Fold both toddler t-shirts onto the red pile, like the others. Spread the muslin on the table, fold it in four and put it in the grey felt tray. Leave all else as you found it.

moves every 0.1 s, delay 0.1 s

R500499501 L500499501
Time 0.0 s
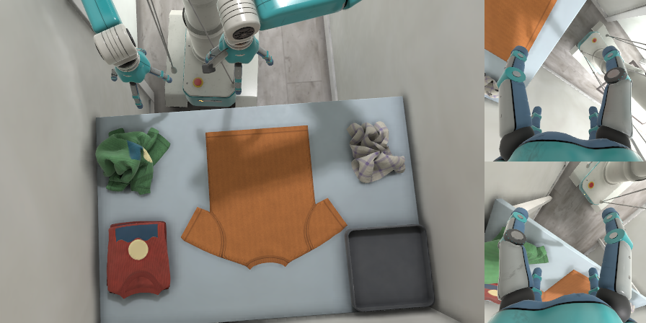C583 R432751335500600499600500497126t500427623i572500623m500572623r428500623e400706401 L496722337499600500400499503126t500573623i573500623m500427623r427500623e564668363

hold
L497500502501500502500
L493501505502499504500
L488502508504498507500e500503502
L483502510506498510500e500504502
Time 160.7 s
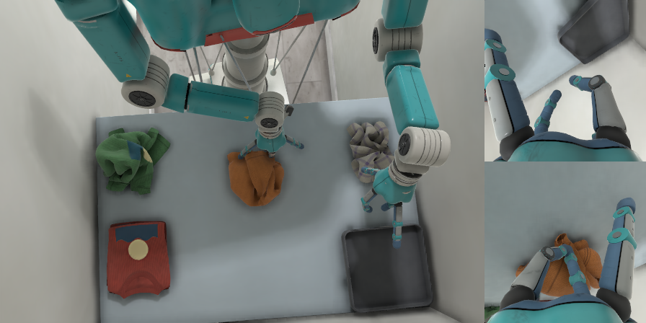C583 R520776290508594467515467407000t500500622i585500617m500504627r415500617e445709319 L575721251489585449598519509022t500517623i596500609m500482623r404500609e583706343

Ri497500502r506500503
Ri497500502r505500503
Rr505500502
Ri499500500r504500502
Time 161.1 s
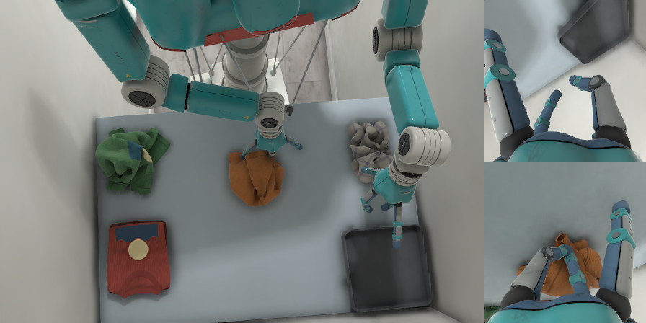C583 R520776290508594467515467407000t500500622i582500619m500504627r421500620e445709319 L575721251489585449598519509022t500517623i596500609m500482623r404500609e583706343

hold
Ri500500499
Ri497500501
Ri496500502
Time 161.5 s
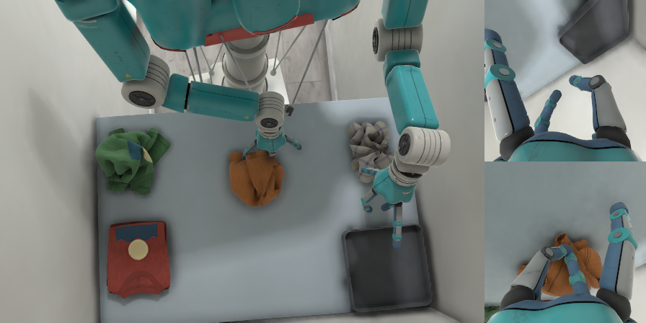C583 R520776290508594467515467407000t500500622i580500620m500504627r424500622e445709319 L575721251489585449598519509022t500517623i596500609m500482623r404500609e583706343

Ri495500502
Ri496500502
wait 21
Rt500530471m500449445
Rt500520481i506500497m500458461r495500497
Rt500498495i512500494m500479482r487500493
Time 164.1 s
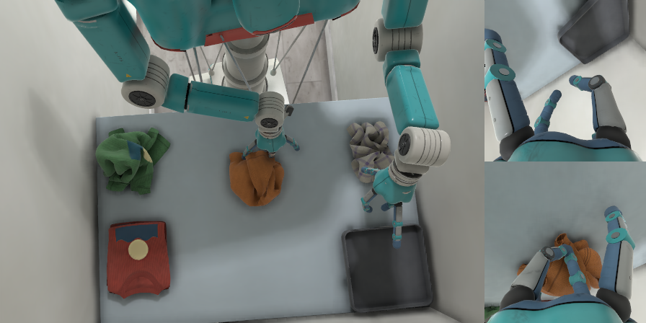C583 R520776290508594467515467407000t500500622i575500622m500504627r424500622e445709319 L575721251489585449598519509022t500517623i596500609m500482623r404500609e583706343

Rt500482501i519500488m500506494r484500491
Rt500482502i516500489m500518497
Rr491500493
Rt500493501r494500495
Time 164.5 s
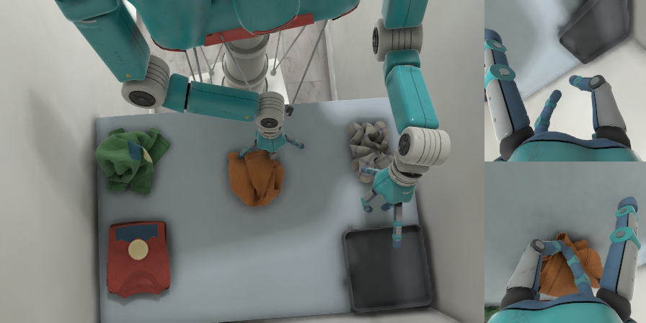C583 R520776290508594467515467407013t500483623i593500612m500510622r409500613e445709319 L575721251489585449598519509022t500517623i596500609m500482623r404500609e583706343

Rr495500496
Ri501500499
Ri501500499m500501500
R500498501
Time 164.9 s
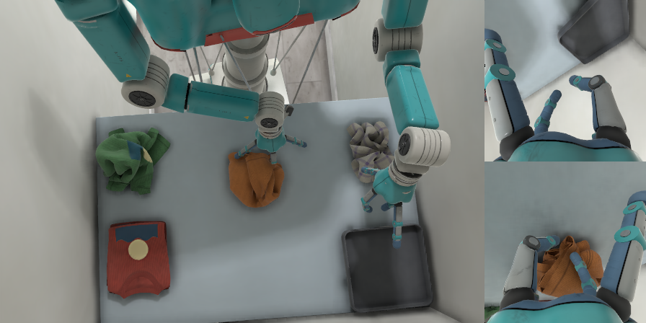C583 R520776290508594467515467407027t500479623i596500609m500520623r404500609e445709319 L575721251489585449598519509022t500517623i596500609m500482623r404500609e583706343

R500496501502500501500
R501493501504501501500
R502491501507501501500
R501492502510500502500
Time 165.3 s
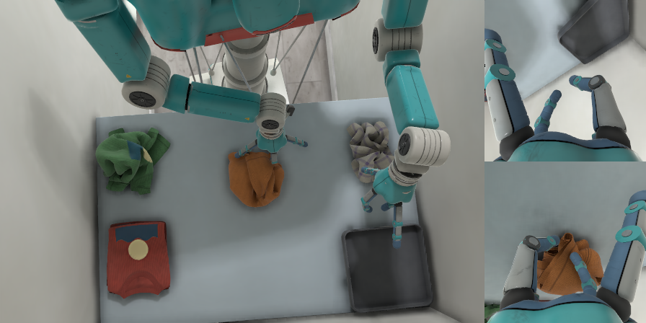C583 R520774291507596473515472405027t500479623i596500608m500520623r404500609e446709318 L575721251489585449598519509022t500517623i596500609m500482623r404500609e583706343

R501495502512500503500
R501499502513500504500
R501503501512500503500
R500505500509500502500
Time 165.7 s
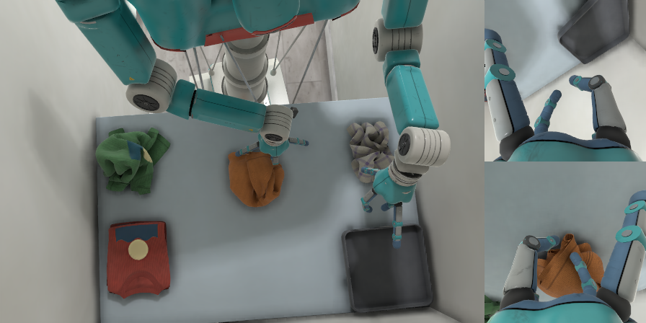C583 R520774292502600491516491402027t500479623i596500608m500520623r404500609e450707316 L575721251489585449598519509022t500517623i596500609m500482623r404500609e583706343

R500507501507500501500
R500508501505500501500
R500507500503501501500
R500504500
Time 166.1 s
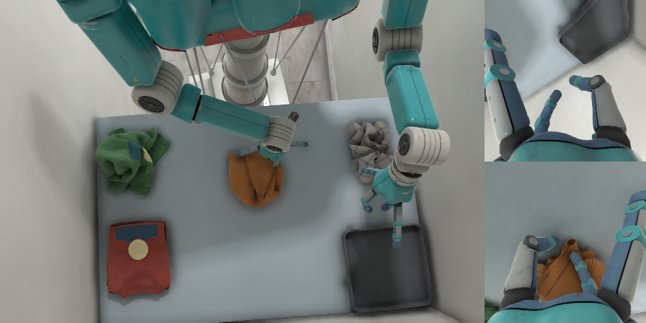C583 R520778292500600499516499401027t500479623i596500608m500520623r404500609e453706315 L575721251489585449598519509022t500517623i596500609m500482623r404500609e583706343

R500502501501500500500
hold
hold
R499499500
hold
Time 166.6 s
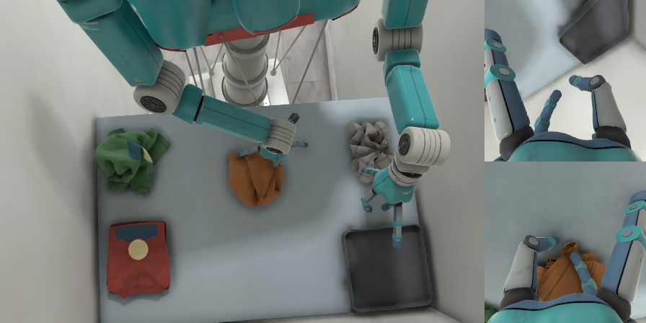C583 R520778292500600500516500401027t500479623i596500608m500520623r404500609e454705315 L575721251489585449598519509022t500517623i596500609m500482623r404500609e583706343

Rm500501500
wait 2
R500500501
hold
R500501501
R500502500
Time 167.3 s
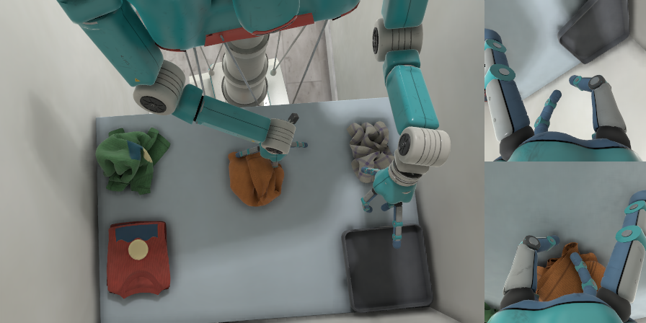C583 R520779292500600500516500401028t500479623i596500608m500521623r404500609e454705315 L575721251489585449598519509022t500517623i596500609m500482623r404500609e583706343

R500502500
hold
R500501501
Rm500501501
hold
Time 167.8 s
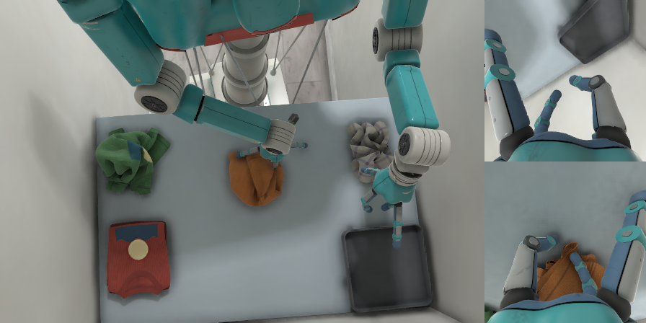C583 R521780292500600500516500401027t500479623i596500608m500520623r404500609e454705315 L575721251489585449598519509022t500517623i596500609m500482623r404500609e583706343

R499501501
hold
hold
Rm500502502
hold
Rm500503502
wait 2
Rt500503500m500499501
Rt500505500m500496500
R499501500t500505500m500495500
Rt500505500m500495500
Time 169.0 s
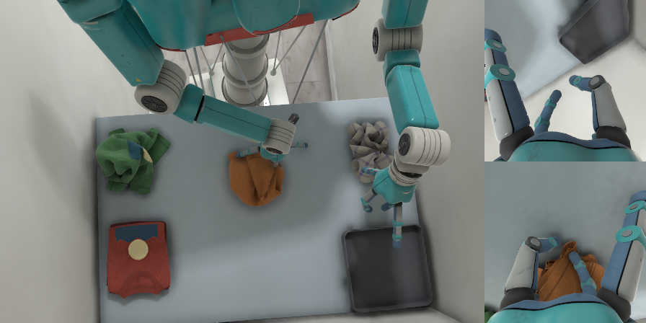C583 R521780292501600500516499401021t500483623i596500608m500517623r404500609e454705315 L575721251489585449598519509022t500517623i596500609m500482623r404500609e583706343

Rt500505500m500496501
Rt500505500m500497501
Rt500505500m500497501
R499501501t500505500m500496501
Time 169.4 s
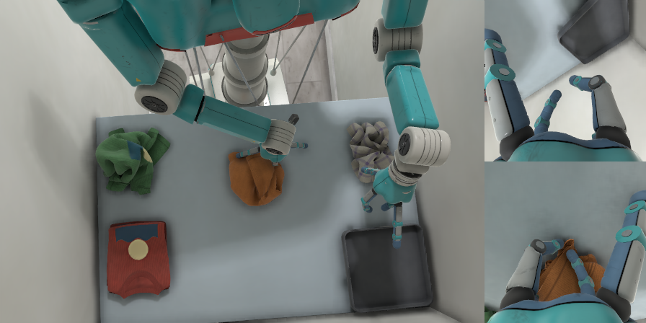C583 R521780292501600500516500401009t500488623i596500608m500511623r404500609e455705315 L575721251489585449598519509022t500517623i596500609m500482623r404500609e583706343

Rt500505500m500496501
Rt500506500m500496501
Rt500506499m500496500
R498502501t500507499m500501500
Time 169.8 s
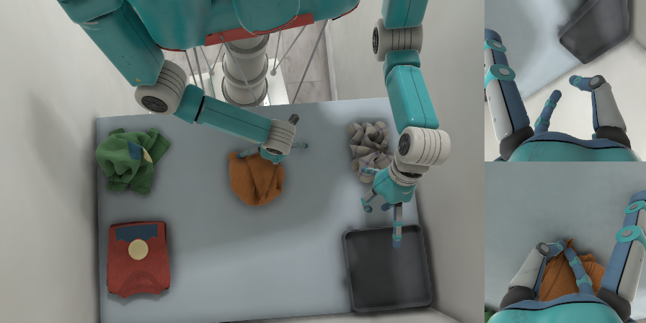C583 R521780291501600500516500401001t500493625i596500608m500507624r404500609e455705315 L575721251489585449598519509022t500517623i596500609m500482623r404500609e583706343

R498502501t500506497m500494497
Rt500520486i497500503m500475482r502500501
Rt500530474i495500504m500462464r504500503
R499501501t500534467i495500504m500458453r506500505
Ri495500504r505500504
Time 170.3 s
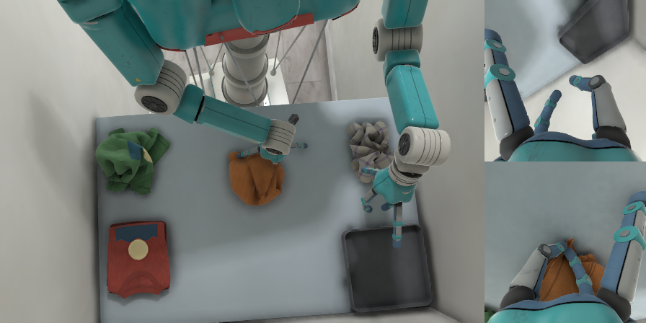C583 R521780292501600500516500401000t500494624i593500611m500507623r409500613e455705315 L575721251489585449598519509022t500517623i596500609m500482623r404500609e583706343

Ri495500504r504500503
R499501500i495500504r503500502
Ri494500504
R499501499i494500504r501500501e500498496
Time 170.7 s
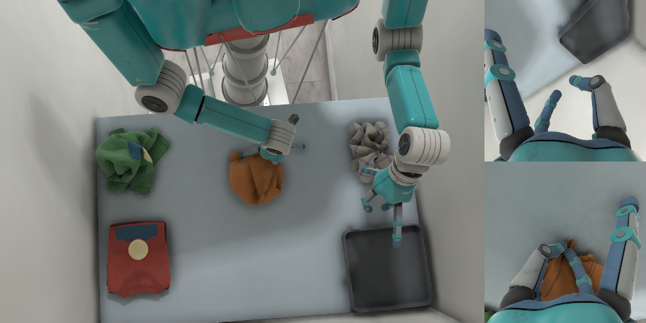C583 R521780291500600500516500401000t500494624i588500615m500507623r415500617e455705315 L575721251489585449598519509022t500517623i596500609m500482623r404500609e583706343

hold
Ri495500503
R498501499
hold
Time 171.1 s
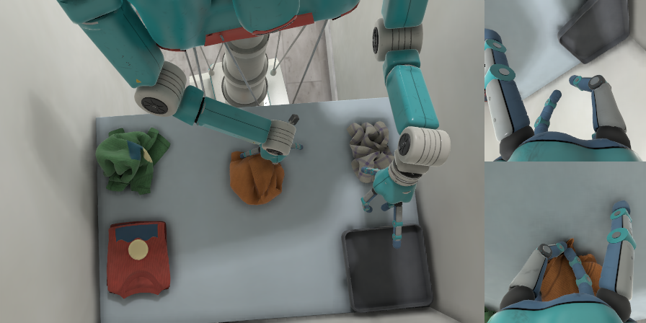C583 R521780291500600500516500401000t500494624i583500619m500507623r415500618e455705314 L575721251489585449598519509022t500517623i596500609m500482623r404500609e583706343

Ri498500501
R499501499
hold
Ri498500501
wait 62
R499497499
R499495498499500500500
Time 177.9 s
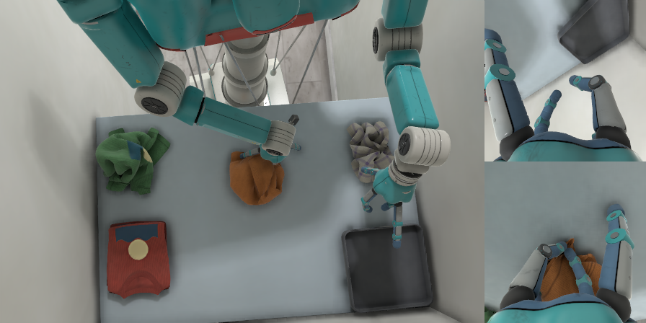C583 R521780291500600500516500401000t500494624i578500621m500507623r415500618e455705314 L575721251489585449598519509022t500517623i596500609m500482623r404500609e583706343

R499491497498500500500
R500485497498500500500
R500481496498500500500
R500480495497499500500
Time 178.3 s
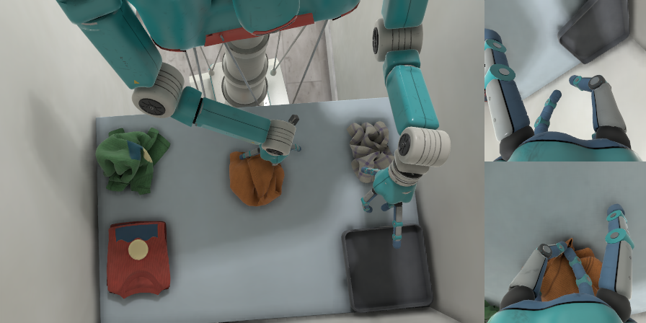C583 R520776290500600498516498401000t500495624i578500621m500507623r415500618e453705313 L575721251489586449598519509022t500517623i596500609m500482623r404500609e583706343

R500480495496499500500
R501480495496500499500
R502481494496500499500
R501481493496500499500
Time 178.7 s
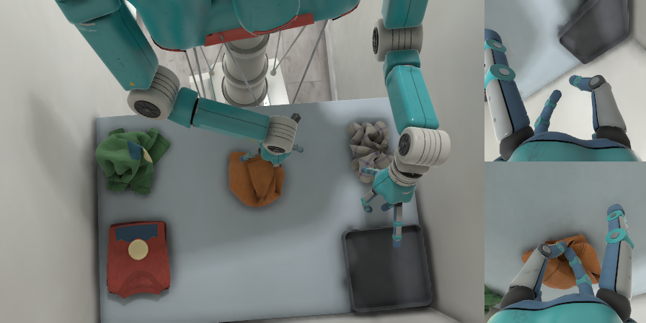C583 R521767287501600492516492402000t500495624i578500621m500507623r415500618e450705311 L575721251489585449598519509022t500517623i596500609m500482623r404500609e583706343

R501482492497500499500
R501485493497500499500
R502488495
R501491497498500500500
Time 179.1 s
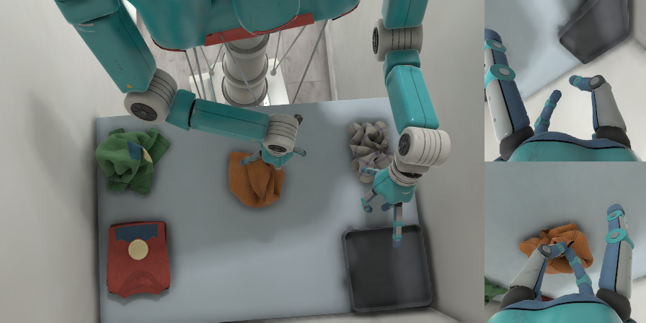C583 R521761284503599488516488402000t500495624i578500621m500507623r415500618e450704310 L575721251489586449598519509022t500517623i596500609m500482623r404500609e583706343

hold
hold
hold
hold
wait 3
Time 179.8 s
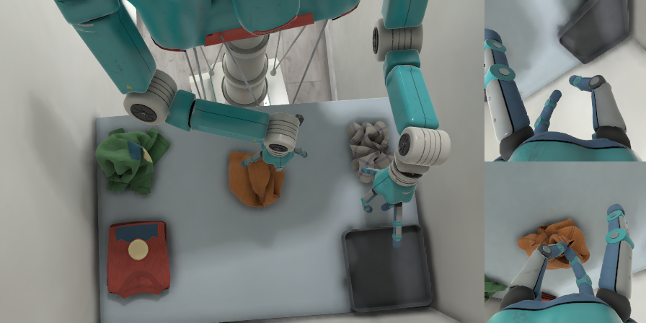C583 R522759283503599486516486402000t500495624i578500621m500507623r415500618e450704309 L575721251489586449598519509022t500517623i596500609m500482623r404500609e583706343

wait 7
R500493498499499499500
R501486495497498498500
R501478490495496497500
R501473486494494496500
